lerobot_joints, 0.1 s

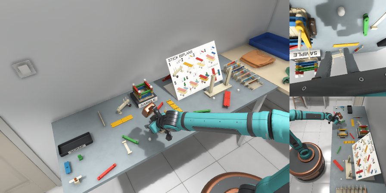R joints -8 -12 128 -24 20 30, 656 51 101, 73 -4 -68, 4 100 -1, 28. Base. Camera 214 519 902, 51 -53 -67, -77 -63 -9
{"j1.pos": -7.9, "j2.pos": -12.0, "j3.pos": 127.6, "j4.pos": -24.4, "j5.pos": 19.6, "j6.pos": 29.8, "grip.pos": 26, "forward.pos": 0.0, "left.pos": 0.0, "turn_left.pos": 0.0}

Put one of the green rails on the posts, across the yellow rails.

{"j1.pos": -12.9, "j2.pos": -8.5, "j3.pos": 127.1, "j4.pos": -18.9, "j5.pos": 14.1, "j6.pos": 22.2, "grip.pos": 26, "forward.pos": 0.2, "left.pos": 0.1, "turn_left.pos": 0.0}
